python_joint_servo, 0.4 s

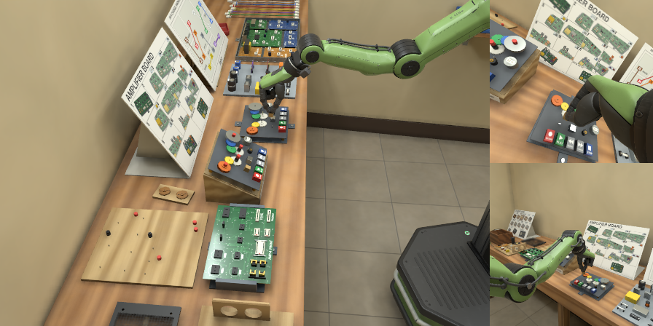R joints 44 10 61 -69 19, 712 -267 91, 3 7 -100, 93 -38 0, 0, tips 15 41 123, 16 53 125, 7 45 63, -10 42 56. Torso joints 714. Base. Camera 974 922 894, -11 -76 -64, -99 17 -2
arm.servo_j([0.770, 0.172, 1.066, -1.203, 0.336])
arm.gripper.move(0.000)
arm.move_thumb(0.015, 0.041, 0.123)
arm.move_index(0.016, 0.053, 0.125)
arm.move_middle(0.007, 0.045, 0.063)
arm.move_ring(-0.010, 0.042, 0.056)
torso.move(0.714)
base.move(0.000, 0.000, 0.000)

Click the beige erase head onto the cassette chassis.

arm.servo_j([0.737, 0.170, 1.029, -1.133, 0.342])
arm.move_thumb(0.016, 0.050, 0.120)
arm.move_index(0.018, 0.045, 0.121)
